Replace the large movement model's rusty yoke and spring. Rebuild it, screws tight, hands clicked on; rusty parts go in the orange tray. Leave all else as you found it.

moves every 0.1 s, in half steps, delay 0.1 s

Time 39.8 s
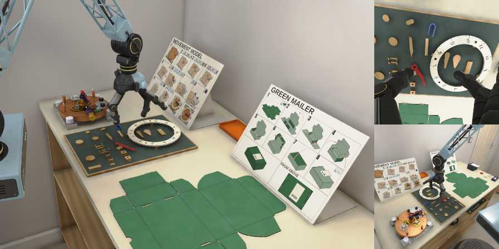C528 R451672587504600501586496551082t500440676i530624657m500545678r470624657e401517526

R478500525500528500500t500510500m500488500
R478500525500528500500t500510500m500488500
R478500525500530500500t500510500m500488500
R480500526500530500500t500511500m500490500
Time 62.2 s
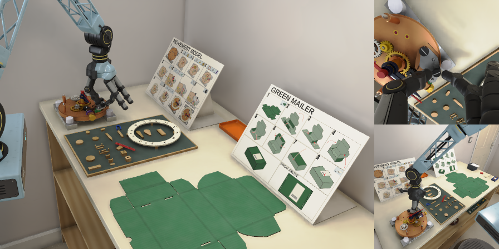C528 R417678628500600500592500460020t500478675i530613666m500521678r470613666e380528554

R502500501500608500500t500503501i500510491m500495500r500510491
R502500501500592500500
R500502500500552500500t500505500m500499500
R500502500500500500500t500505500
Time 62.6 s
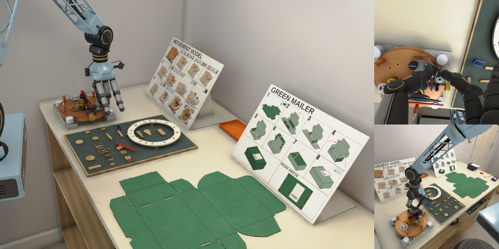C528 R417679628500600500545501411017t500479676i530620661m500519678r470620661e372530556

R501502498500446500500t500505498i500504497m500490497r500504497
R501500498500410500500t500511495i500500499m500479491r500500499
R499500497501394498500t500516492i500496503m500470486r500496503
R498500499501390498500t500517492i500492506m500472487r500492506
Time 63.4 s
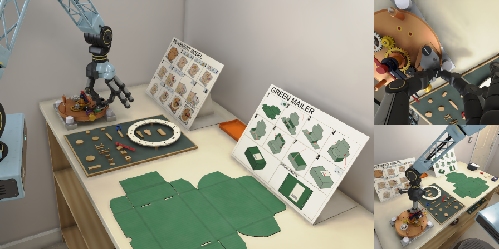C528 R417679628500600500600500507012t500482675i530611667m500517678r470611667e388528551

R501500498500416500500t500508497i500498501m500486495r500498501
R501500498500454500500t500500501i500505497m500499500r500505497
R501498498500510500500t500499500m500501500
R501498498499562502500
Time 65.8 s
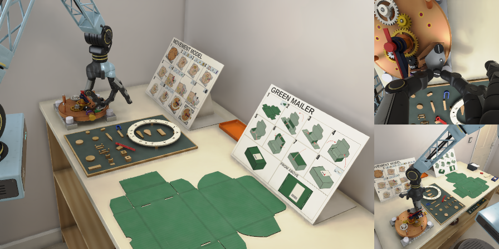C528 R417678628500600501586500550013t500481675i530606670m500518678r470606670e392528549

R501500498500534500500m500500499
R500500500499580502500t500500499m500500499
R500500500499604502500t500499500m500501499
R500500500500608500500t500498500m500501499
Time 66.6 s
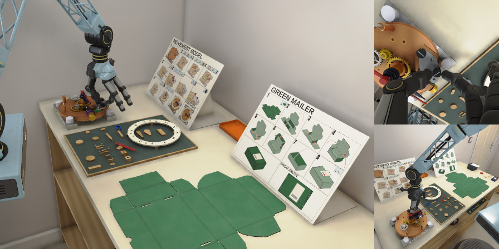C528 R417679628499600501584501447019t500479674i530611667m500521677r470611667e378528554

R500498500500598500500
R500502500500562500500t500503501m500495500
R500504500498514499500t500505500m500501500
R500502500498456499500t500507497i500498502m500489496r500497502
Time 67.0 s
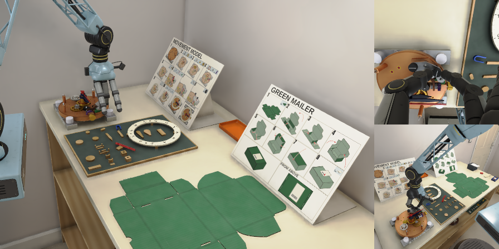C528 R417679628499600501543501410016t500480676i530624657m500519678r470624657e373530556

R500502500500414500500t500513494i500493506m500479491r500493506
R501502498500392500500t500516492m500471487r500493506
R501500498501390498500i500492506r500492506
R498500499501390498500t500517493i500492506r500492506
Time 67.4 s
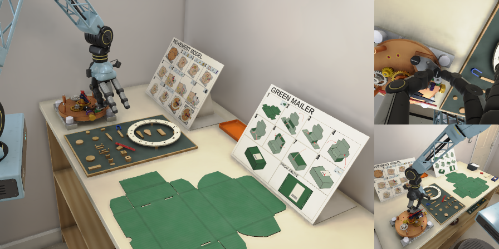C528 R417679628500600500585500448012t500482675i530619662m500517678r470619662e380528553

R499500497500392500500i500492506r500492506
R501502498499392502500i500492505r500492505
R501502498500392500500i500492505r500492505
R501500498500408500500t500510496i500497502m500483493r500497502
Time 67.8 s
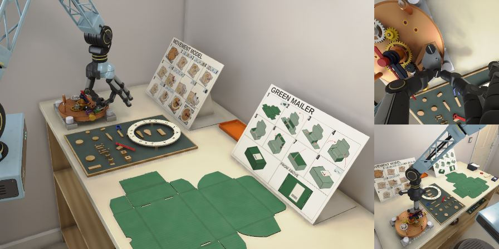C528 R417679628500600500598500522012t500482675i530609669m500517677r470609669e390528550

R501500498500448500500t500502499i500504498m500497499r500504498
Rt500499500i500506497m500501500r500506497
Rr500504497
Rt500499500i500501499
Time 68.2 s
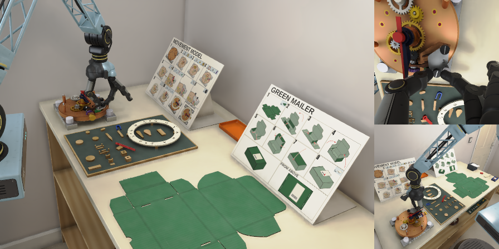C528 R417678628500600500585500552015t500481675i530613667m500519678r470612667e392528549

R500500500i500501499m500501500
Rt500497500m500503500
Ri500500499
R501500498500502500500t500497500
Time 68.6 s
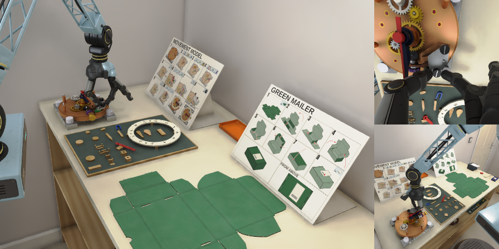C528 R417678628500600500586500552019t500479675i530613666m500521678r470612667e392528549

R500500500500534500500i500503498r500504498
R500498500502574501500t500498500i500508494r500508494
R500498500500600500500i500509493r500509493
R500498500500608500500i500507494r500508494
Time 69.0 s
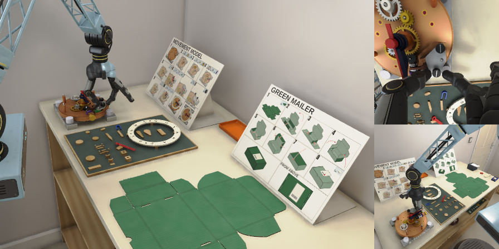C528 R417678628500600501598500521023t500476676i530617663m500522678r470617663e388528550

R499500502500608500500i500506495r500506495
R500500500500608500500
R500500500500606500500t500502500m500498500r500502498
R500500500500606500500t500504500m500495500
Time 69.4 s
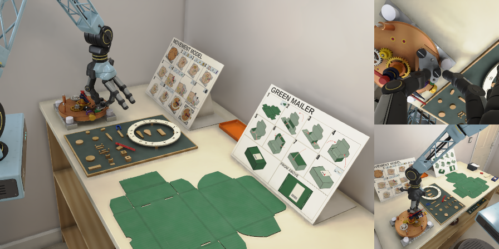C528 R417678628500600501585501448023t500476676i530624657m500522678r470624658e378528554

R499500502500600500500
R502500501500566500500t500504500m500495500
R500500500500520500500t500504500m500501500
R500502500500462500500t500504500
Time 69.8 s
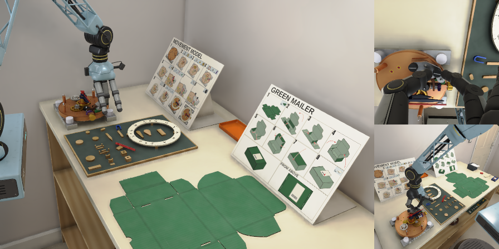C528 R417679628500600501543501410017t500480676i530624657m500520679r470624657e373530556

R500502500500418500500t500502499m500494498
R501500498500394500500t500508497i500495504m500482494r500495505
R501500498500390500500t500514494i500493506m500472488r500493506
R499500497500392500500t500517493i500493506m500471487r500493506
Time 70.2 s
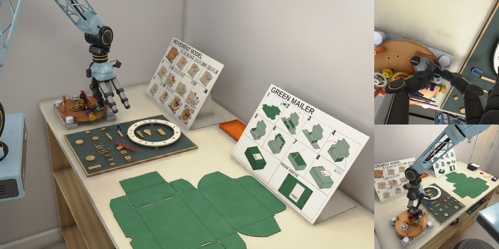C528 R417679628500600500585501447014t500481676i530622659m500518678r470623658e381528554

R499500497500392500500i500492506r500492506
R499500497500392500500t500517493i500492506r500492506
R499500497500392500500i500492506r500492506
R499500497502406501500t500511496i500497502m500482493r500497502
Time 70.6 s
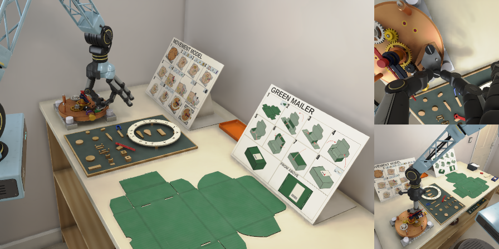C528 R417679628500600500596500529013t500481675i530612667m500517678r470612667e389528550

R501500498502444501500t500503499i500503498m500495499r500503498
R501498498500492500500t500499500i500505496m500501500r500506496
R501498498500548500500
R501500498500588500500t500499500
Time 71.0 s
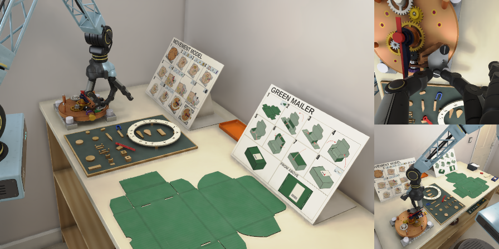C528 R417678628500600501588500548016t500480676i530614665m500519679r470616665e391528549

R500500500500608500500t500499500m500500499
R499500502499610502500t500497500m500503500r500501499
R499500502499608502500t500497500m500503500
R500498500500608500500t500499500i500507495m500501500r500505495
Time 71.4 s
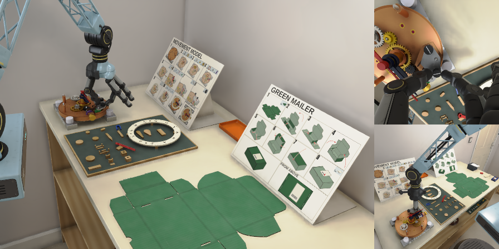C528 R417679628499600500597501476020t500478676i530615664m500521678r470617664e382528553

R500498500500608500500t500505500i500509493m500495500r500509492
R500500500500606500500t500505500r500509492
R502502501500588500500t500505500i500503497m500495500
R500502500498548499500t500501500m500498499
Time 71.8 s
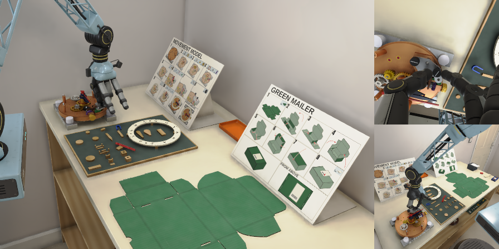C528 R417678628499600501555501416016t500480676i530623658m500519679r470620661e374529556

R500502500498496499500t500506498i500500499m500489496r500503497
R500502500501442498500t500512495i500497502m500478491r500499501
R500502500501406498500t500517492i500494504m500471486r500495504
R499500497500392500500i500494505m500472487r500493505
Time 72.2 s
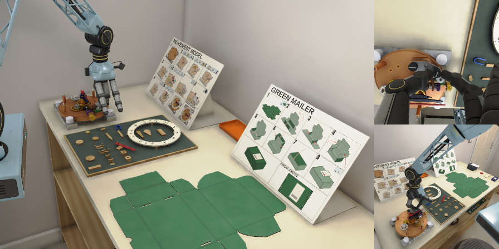C528 R417679628500600501564501423013t500482676i530617664m500518678r470619662e376529555

R498502499500390500500t500517493i500495503m500472487r500492506
R501500498500392500500i500498502r500492506
R501500498500392500500i500498501r500492505
R501502498500394500500i500494504r500495503
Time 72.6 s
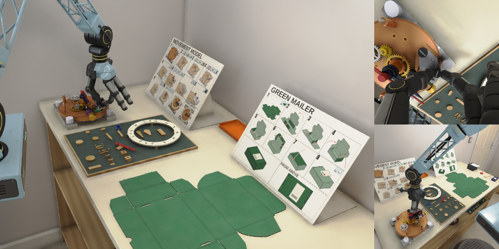C528 R417679628500600500600500499012t500482675i530610669m500518678r470609670e386528551

R501502498500394500500t500516493m500474488r500499501
R501500498500418500500t500508497i500498501m500487495
Rt500499500i500504497m500499500r500502499
R501500498500516500500i500505497m500501500
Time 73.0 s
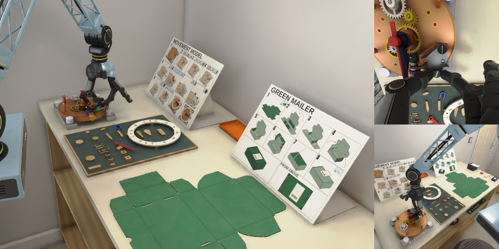C528 R417678628500600500586500552013t500481675i530605672m500518678r470608670e392528549

R500500500500566500500
R500500500499598502500t500499500m500501500
R499500502502608501500t500499500
R500500500500610500500t500497500m500503500
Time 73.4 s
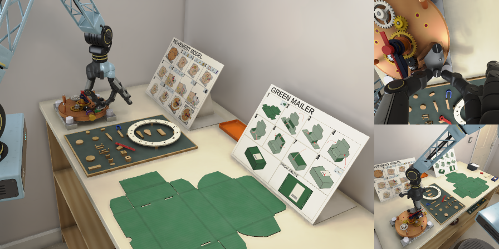C528 R417678628499600500600501507017t500480676i530610669m500520678r470609670e386528551

R500498500500608500500t500497499
R500498500500608500500t500499500i500515488m500497500r500516487
R502500501500608500500m500494500
R500500500500604500500t500499501
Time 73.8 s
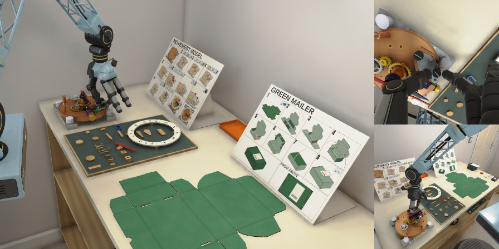C528 R417678628499600501577501436020t500477675i530616664m500521678r470615665e377529555

R499502502500572500500m500498499
Rt500505498i500500499m500490496r500499500
R498502499500472500500t500512495i500495504m500480491r500493506
R500500500500424500500t500518493i500493506m500471487r500493506
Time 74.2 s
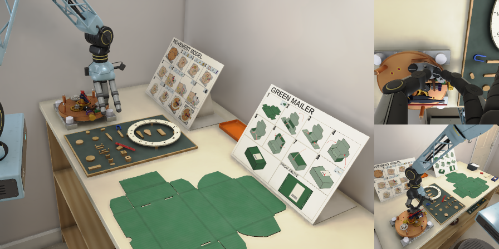C528 R417679628499600501545501410017t500478675i530623658m500519678r470623658e374529556

R499500502501396498500t500515494i500492506m500473487r500492506
R497498501501390498500i500492506r500492506
R498498499500390500500i500492506r500492506
R498500499500390500500i500492505r500492505
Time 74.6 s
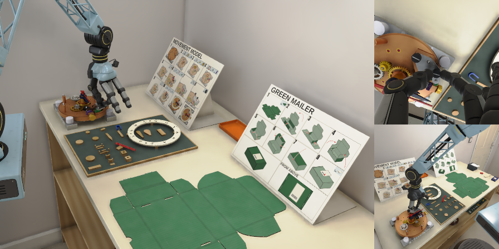C528 R417679628500600501591500459013t500481674i530614665m500517678r470613666e382528553

R498500499500390500500i500492505r500492505
R498500499500390500500i500492505r500492505
R499500497500398500500t500511496m500480491r500495503
R499498497500434500500t500504499i500501500m500493498r500501500
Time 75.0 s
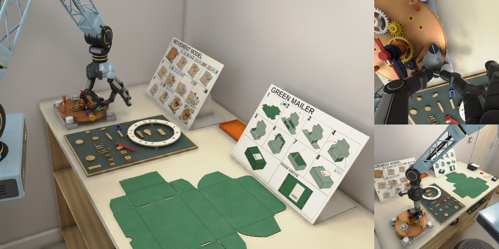C528 R417679628500600500594500534013t500481674i530605671m500517678r470604672e391528549

R499498497500474500500t500499500i500505497m500501500r500505497
hold
Rt500499500i500503498
Rt500499500m500500499r500501499
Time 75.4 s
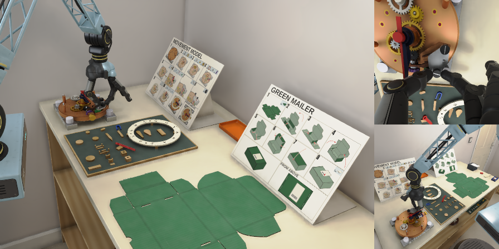C528 R417678628500600500585500552017t500480675i530609669m500520678r470608670e392528549

Rt500498500
Rt500498500
R500500500500522500500
R500498500500562500500t500500499
R500498500499594502500t500501500
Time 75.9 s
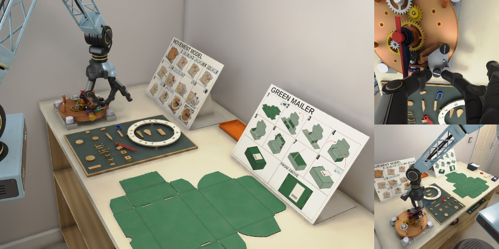C528 R417679628500600500590500543019t500478675i530609669m500520678r470608669e390528550

R499498502502608501500
R500500500500608500500t500501500
R497500501500608500500i500501499m500501500r500501499
R500500500500608500500t500498501i500515488m500500501r500516488
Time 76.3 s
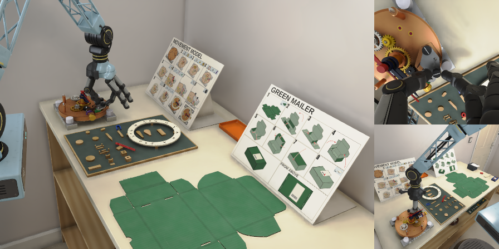C528 R417678628499600500596501471018t500478674i530609669m500520677r470608669e381528553

R502500501500608500500t500502501m500501500
R502498501500606500500i500513490m500501500
R500500500500576500500t500503501m500501500
R500502500500534500500t500504500
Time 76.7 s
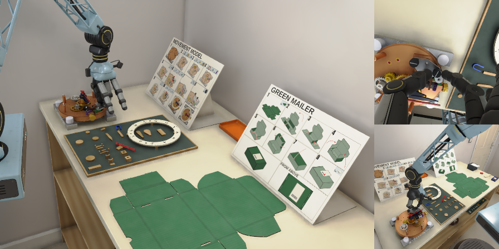C528 R417678628499600501550501414019t500479675i530624657m500521678r470623658e373529556

R500502500500478500500t500504500r500501499
R501502498500428500500t500503499i500498501m500494498r500500501
R501500498501400498500t500509496i500495504m500483494r500494505
R502500496501392498500t500515493i500493506m500474489r500493506
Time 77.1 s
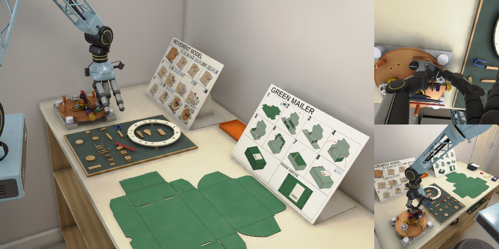C528 R416679628499600501569501427016t500481676i530623658m500521678r470625657e378529554

R499500497500390500500t500517492i500492506m500475489r500490508
R499500497500390500500t500518492i500492506m500475489r500493505
R501500498500392500500t500517493i500492506r500495503
R501500498500394500500i500492505r500498501
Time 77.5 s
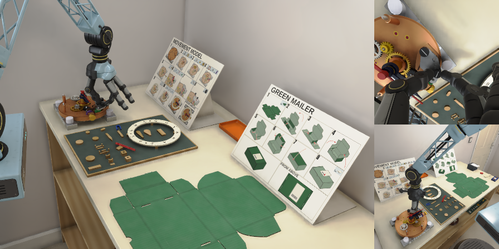C528 R416679628500600501600500505013t500482675i530614665m500519677r470607671e387528551

R501500498500398500500t500513495i500494504m500480492r500502499
R501498498500430500500t500505498i500500499m500492497r500504498
R503498499500474500500t500499500i500505496m500501500
R503498499500532500500
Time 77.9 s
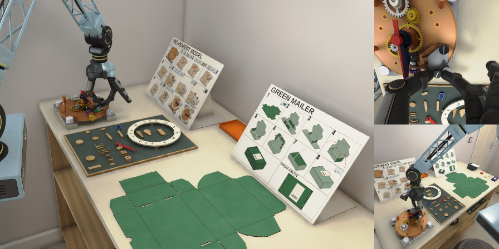C528 R417679628500600500585500552014t500482675i530609668m500519677r470607671e393528549

R501498498500580500500i500504498m500501500
R500500500500604500500t500500499m500501500r500499501
R499500502500610500500t500499500m500502500r500501500
R501500503500608500500r500499501
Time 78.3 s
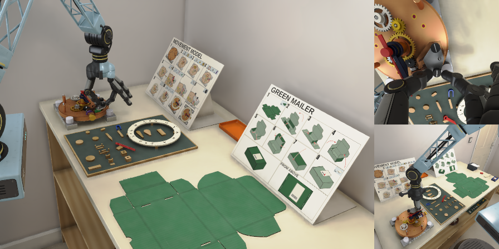C528 R417678628500600500600500501018t500480675i530615665m500521677r470608670e385528552

R500498500500608500500t500499500m500501500r500501500
R500500500500608500500t500498501i500510492m500498501r500516487
R500500500500608500500m500496501
R502500501500598500500
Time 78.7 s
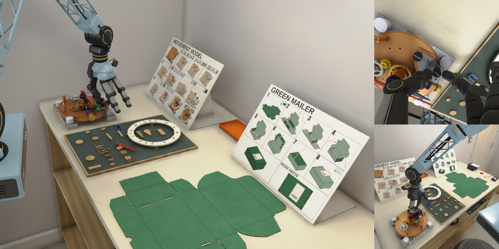C528 R417678628499600501573501431020t500478676i530619662m500521678r470614666e376529555

R500500500500560500500m500495500
R500502500500514500500t500503499m500495498
R498502499500456500500t500509497i500495504m500487495r500501499
R500500500501414498500t500515494i500493506m500478490r500497502
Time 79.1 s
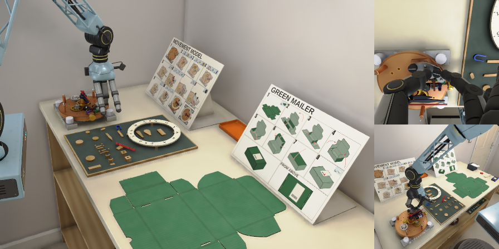C528 R417679628499600501547501412017t500478676i530624657m500518678r470621660e374529556

R500500500501394498500t500517493i500493506m500473487r500493505
R498500499500390500500i500492506r500493506
R498500499500392500500t500517493i500492506r500495503
R498500499500392500500i500492506m500473488r500498501
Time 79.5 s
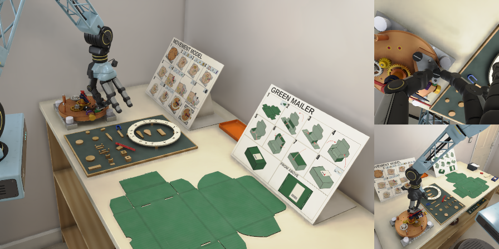C528 R417679628500600500594500466013t500481675i530615665m500517678r470611668e383528552

R498500499500392500500i500492505r500497502
R501500498500392500500t500516494i500492505r500493504
R501498498500408500500t500510496i500497502m500483493r500496503
R501498498500448500500t500502499i500504498m500497499r500501499
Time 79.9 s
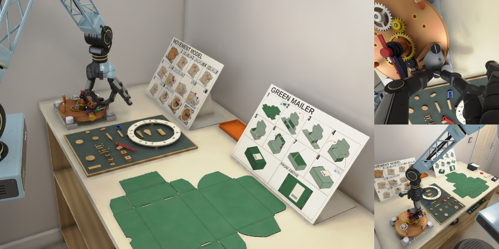C528 R417679628500600500592500540013t500481675i530606671m500517678r470606671e392528549

R500498500500498500500t500499500i500506496m500501500r500504497
R498498499500554500500i500504497
R500498500499592502500t500499500
R500498500499608502500t500499500m500500499
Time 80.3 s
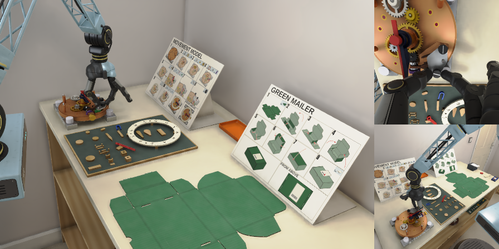C528 R417679628500600500595500531017t500479675i530611668m500520678r470608669e389528550

R500500500500608500500t500498500m500501500
R500500500501608498500t500498500m500502500
R499500502500608500500i500511492m500501500r500511492
R502500501500608500500t500499501i500514489m500496500r500516488
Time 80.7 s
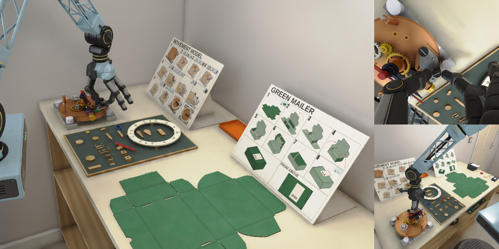C528 R417678628500600500590500456020t500478675i530611667m500521678r470609669e380528554

R502500501500606500500t500499501
R500500500500584500500m500495500
R500500500500544500500t500503499i500502498m500496498r500502498
R500500500500490500500t500510497i500499501m500485494r500497502
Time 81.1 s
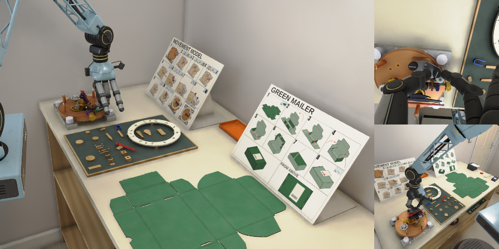C528 R417679628499600501545501411020t500476676i530623659m500519679r470624657e373530556

R498500499501436498500t500516494i500495504m500476489r500493506
R498500499501404498500t500516493i500492506m500474487r500493506
R498500499500390500500t500516494i500491507m500473488r500492506
R498500499500390500500i500492506r500492506
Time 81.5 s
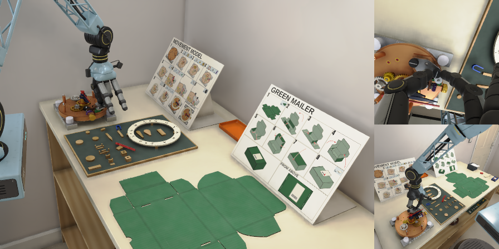C528 R417679628500600501579500438013t500481675i530616664m500517677r470618663e379529554

R498500499500390500500i500492505r500492506
R499500497500392500500i500492505r500492505
R499500497500392500500i500494504r500492505
R499500497500394500500t500513495i500494504m500475489
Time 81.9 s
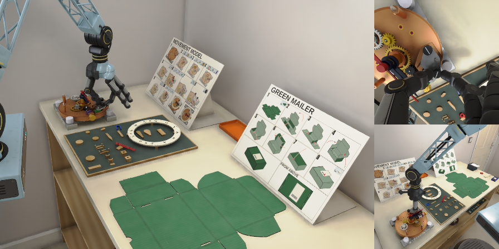C528 R417679628500600500599500511013t500481675i530607670m500518678r470608670e389528550

R501500498500424500500t500506498i500499501m500488496r500501500
R501498498500464500500t500499500i500503498m500499500r500505497
Ri500504497m500501500
hold
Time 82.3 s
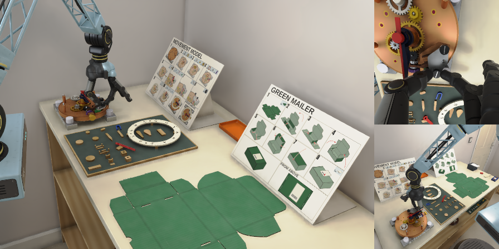C528 R417678628500600500585500553016t500480675i530606672m500519678r470609670e393528549

Rt500499499m500500499
Rt500498500m500501500
Rm500501500
R500500500500512500500t500498500m500501500
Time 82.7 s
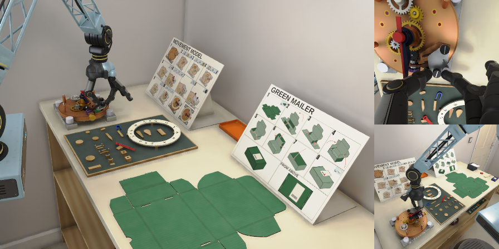C528 R417678628500600500585500552019t500478675i530607670m500520678r470611668e393528549

R500500500500550500500t500499500
R500500500500588500500t500499500i500507495m500501500r500506496
R500498500500606500500t500499501i500512492m500501500r500510493
R500498500500608500500t500498501i500514490m500501500r500511492
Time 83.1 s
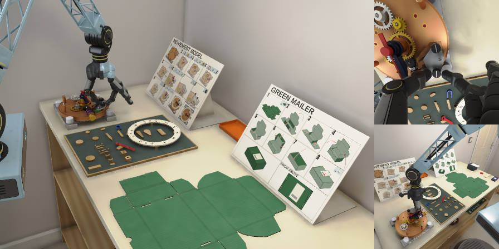C528 R417679628500600500600500504021t500477675i530613666m500521678r470616664e387528551

R500498500500608500500i500510492m500501500
R500500500500594500500t500501500i500506494m500498500r500506495
R500502500500556500500t500505500m500495500
R500502500500508500500
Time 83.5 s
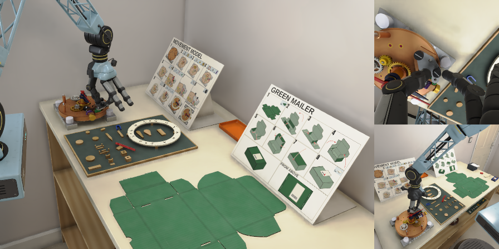C528 R417679628500600500584500445020t500477676i530620661m500520678r470624658e379528554

R500502500500452500500t500505500m500495500
R500500500500412500500t500501500m500497499
R501500498500394500500t500507497i500503497m500486494r500498502
R501500498500390500500t500513494i500499501m500477489r500494505
